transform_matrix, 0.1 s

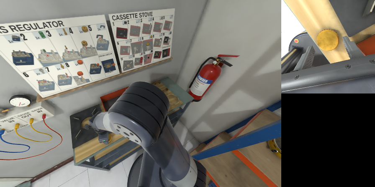R 156 431 856, -5 9 -99, 89 46 0, 69. Base. Camera 17 173 1497, 65 15 -75, 23 -97 0
matrix: -0.460 0.887 -0.047 0.156 0.882 0.462 0.095 0.431 0.106 0.003 -0.994 0.856; gripper: 0.069
base: 0.000 0.000 0.000

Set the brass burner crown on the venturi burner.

matrix: -0.460 0.887 -0.046 0.156 0.882 0.462 0.095 0.431 0.106 0.003 -0.994 0.854
